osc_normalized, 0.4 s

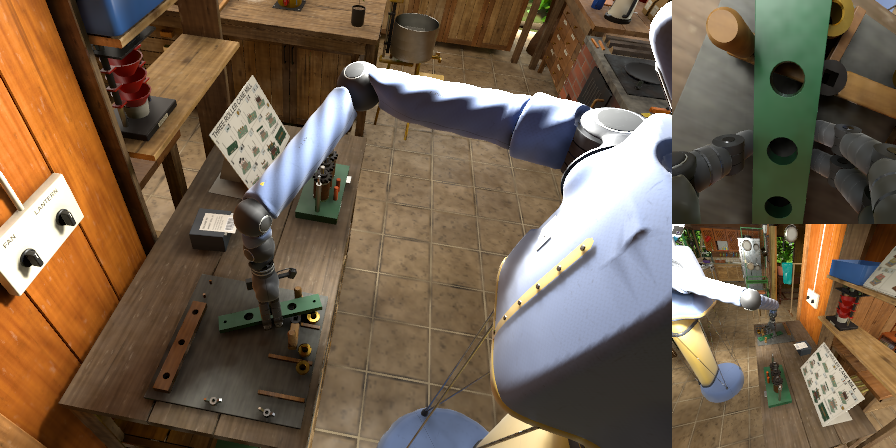R 701 -34 35, -11 6 -99, -53 84 11, 45, tips 0 -35 176, 15 33 178, -15 33 178. Base. Camera 396 560 1116, 16 -67 -73, -95 -31 7

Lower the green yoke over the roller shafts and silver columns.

[-0.004, -0.003, 0.054, 0.000, 0.000, 0.000, 0.60, 0.000, 0.000, 0.000, 0.000, 0.000, 0.000, 0.000, 0.000, 0.000, 0.000, 0.000, 0.000]
